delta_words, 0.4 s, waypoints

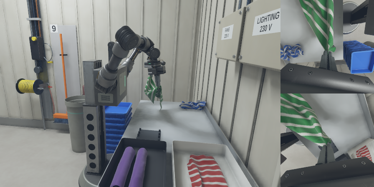R 126 246 1198, 14 99 -2, 87 -14 -47, 3. L 102 246 1595, 5 100 -1, -88 5 48, 3. Base. Camera 558, 0 25 97, 100 -1 0

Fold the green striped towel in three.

R right 26 down 47 near 2 tipleft 1 open 2 L right 27 down 47 near 2 tipleft 1 close 3 B500500500
